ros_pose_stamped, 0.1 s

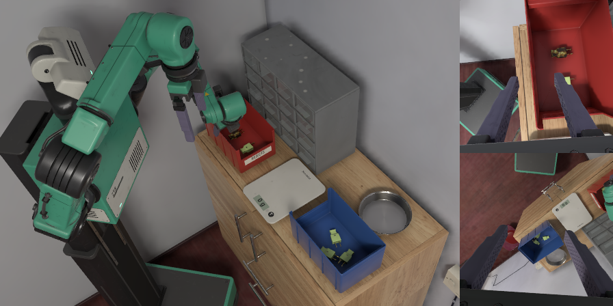R 331 27 579, 0 0 -100, 0 100 0, 80. L 246 367 165, -33 37 -87, 72 70 3, 50. Camera 685 -655 1356, -26 59 -76, 96 23 -14
right_pose: {position: {x: 0.3308, y: 0.0275, z: 0.5791}, orientation: {x: 0.000, y: -1.000, z: 0.001, w: 0.001}}
right_gripper: {position: 0.0800}
left_pose: {position: {x: 0.2455, y: 0.3668, z: 0.1653}, orientation: {x: -0.374, y: -0.891, z: -0.112, w: 0.232}}
left_gripper: {position: 0.0499}

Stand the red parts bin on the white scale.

right_pose: {position: {x: 0.3304, y: 0.0276, z: 0.5792}, orientation: {x: 0.000, y: -1.000, z: 0.000, w: 0.000}}
left_pose: {position: {x: 0.2386, y: 0.3711, z: 0.1514}, orientation: {x: -0.374, y: -0.891, z: -0.112, w: 0.232}}
